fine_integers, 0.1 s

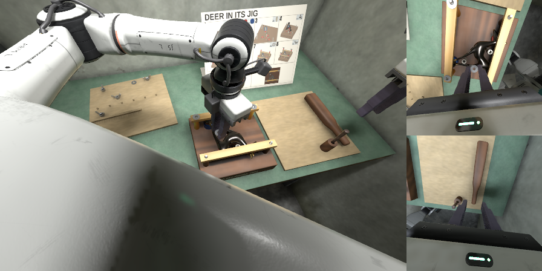R 630 -298 163, 0 -1 -100, 61 -79 0, 44. L 387 96 130, -1 1 -100, -55 -84 0, 23. Base. Head 25 59. Camera 131 29 540, 46 22 -86, 42 -91 0
62960,-29776,16303,29677,10164,-56,4397,38694,9582,13031,-30086,8936,133,2275,0,0,0,4359,10338

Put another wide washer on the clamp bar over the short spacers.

62946,-29796,16266,29688,10166,-56,4397,40138,3319,13631,-29403,11137,32,1,-2,6,1,4355,10337
